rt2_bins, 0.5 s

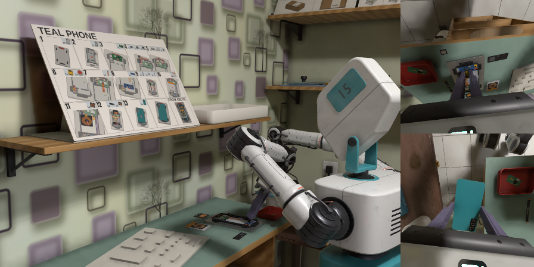R 611 -271 55, 0 0 -100, -3 100 0, 78. L 477 19 46, 40 20 -89, -30 95 7, 12. Base. Camera -555 1161 541, 75 -65 -13, -65 -76 1

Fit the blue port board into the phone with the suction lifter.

0 128 128 128 128 128 128 118 130 124 126 112 124 129 255 128 128 128
